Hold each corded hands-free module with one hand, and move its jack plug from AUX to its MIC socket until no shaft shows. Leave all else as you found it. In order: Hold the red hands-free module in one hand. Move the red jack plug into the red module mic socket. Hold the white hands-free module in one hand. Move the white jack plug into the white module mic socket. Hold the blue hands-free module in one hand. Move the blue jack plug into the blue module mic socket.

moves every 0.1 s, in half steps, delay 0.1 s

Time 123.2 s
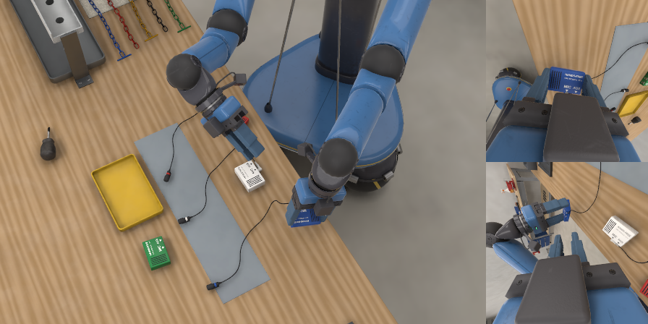C560 R504839452565552444449584520020e486850550 L530861424479597491404478485064e573825500

L503504487487534497500
L503502487487536497500
L503504487486536495500
L503504487486534495500
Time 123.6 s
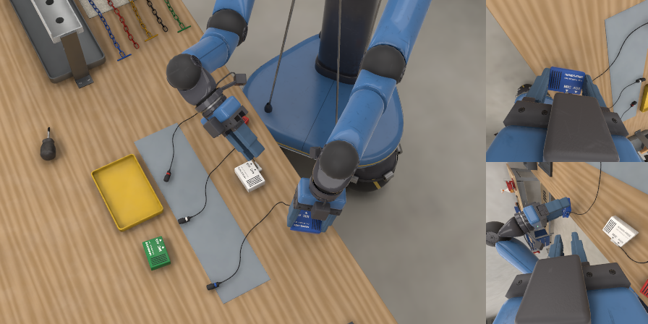C560 R504839452565552444449584520020e486850550 L530862421479597487403481514064e573825500

L503504487486534495500
L503504489489534497500
L503504487489534497500
L503504487487532497500
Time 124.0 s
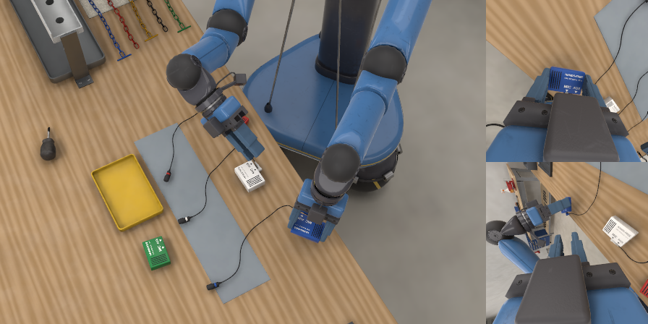C560 R504839452565552444449584520020e486850550 L531863418478596484410486541064e574824500

L503504487486532495500
L503504487488532495500
L503502487489532497500
L503504489489530497500
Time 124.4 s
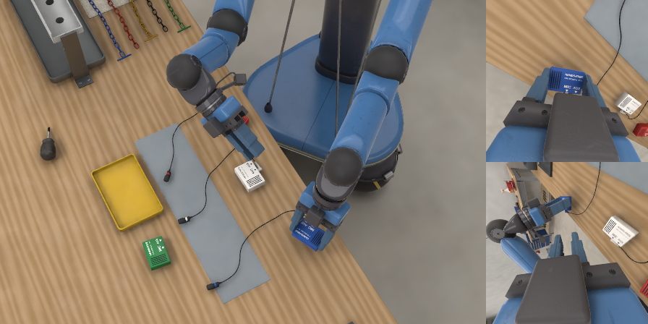C560 R504839452565552444449584520020e486850550 L531864415476595480423494563064e575824499

L503508489489526497500
L502514491491522498500
L500520494496516499500
L499522496498508499500
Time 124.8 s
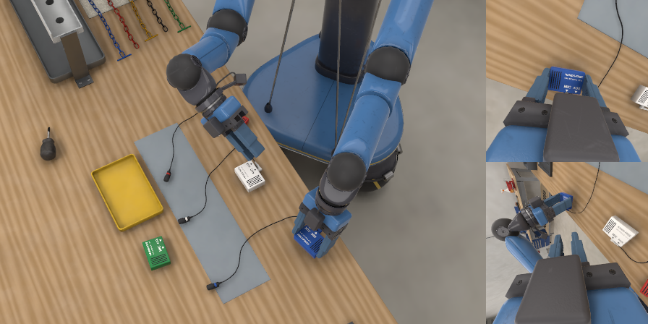C560 R504839452565552444449584520020e486850550 L532868413474594479435499576064e576825499

L499518498
L501514502
L501508502
L500502500500502500500
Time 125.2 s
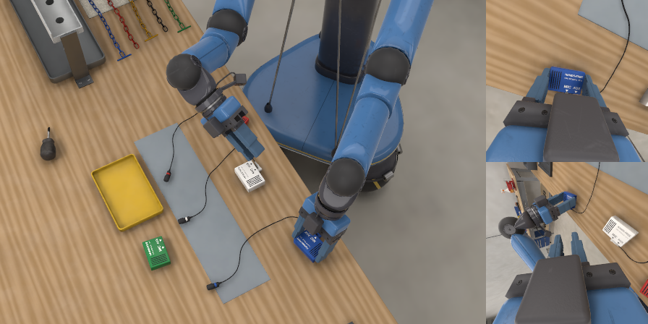C560 R504839452565552444449584520020e486850550 L532871413475594479435500576064e576826499

hold
hold
hold
L500500500500500500518
hold
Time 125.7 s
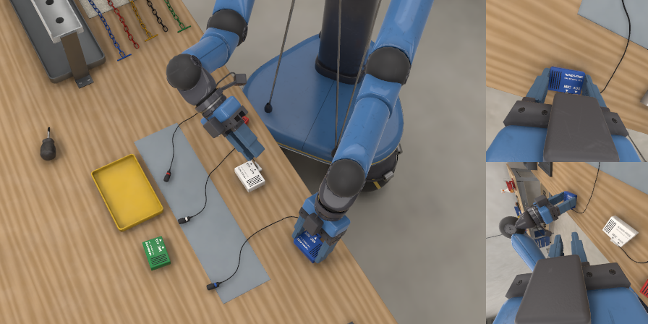C560 R504839452565552444449584520020e486850550 L532871413474594479436500577064e576825499

hold
hold
hold
L501498502
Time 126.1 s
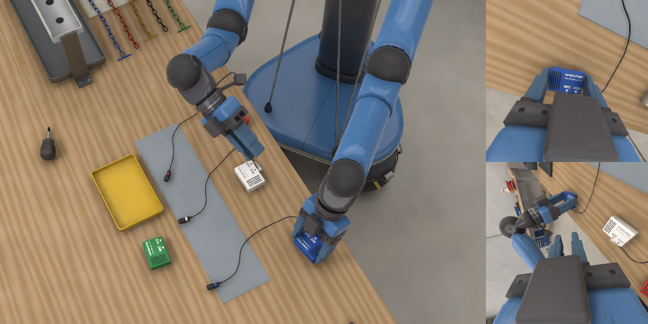C560 R504839452565552444449584520020e486850550 L531871413474594479436500577075e576825499

hold
hold
L500492500
L500480500
